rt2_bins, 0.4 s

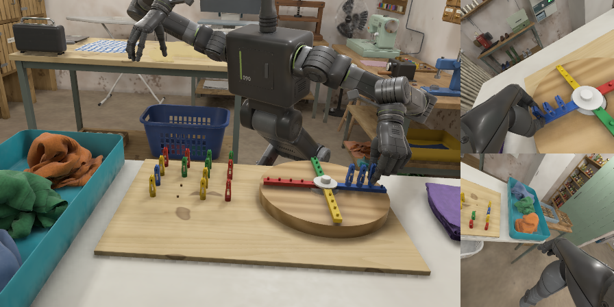R 436 -186 274, 0 0 -100, 100 0 0, 96, tips 15 -12 123, 21 106 124, 4 106 125, -13 107 122, -28 104 102. L 384 556 83, 13 -12 -98, -78 -63 -3, 0, tips 16 -34 124, 16 -55 126, 7 -45 63, -10 -43 56, -22 -42 51. Base. Camera 1253 773 510, -72 -55 -42, -62 78 4

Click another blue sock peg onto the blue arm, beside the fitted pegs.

0 127 128 128 128 128 128 0 128 128 128 128 128 128 128 128 128 128 128 128 128 128 128 128 127 123 128 128 128 255 128 128 128 128 128 128 128 128 128 128 128 128 128 128 128 128 128 128
